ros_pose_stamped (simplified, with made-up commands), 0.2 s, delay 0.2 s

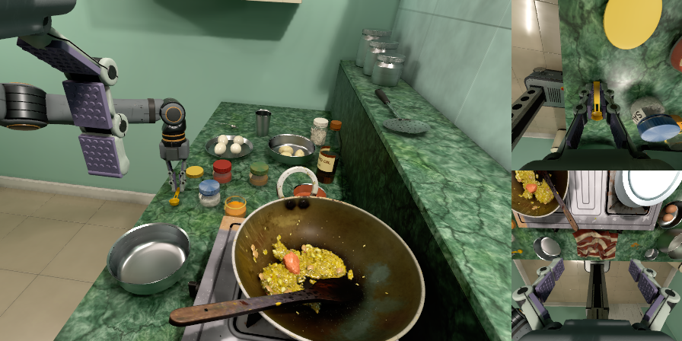R 606 24 436, 0 0 -100, 0 -100 0, 106. L 410 619 20, 3 -14 -99, 98 19 0, 10. Camera 718 -62 543, -9 84 -54, 99 13 4
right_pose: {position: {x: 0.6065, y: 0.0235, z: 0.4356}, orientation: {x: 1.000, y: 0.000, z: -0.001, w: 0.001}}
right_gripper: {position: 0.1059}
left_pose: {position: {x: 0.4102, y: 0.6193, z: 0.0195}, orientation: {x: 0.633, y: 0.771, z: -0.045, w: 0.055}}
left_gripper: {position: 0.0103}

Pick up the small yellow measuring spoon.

right_pose: {position: {x: 0.6066, y: 0.0240, z: 0.4354}, orientation: {x: 1.000, y: 0.000, z: -0.001, w: 0.001}}
right_gripper: {position: 0.1060}
left_pose: {position: {x: 0.4107, y: 0.6191, z: 0.0277}, orientation: {x: 0.633, y: 0.771, z: -0.044, w: 0.055}}
left_gripper: {position: 0.0004}
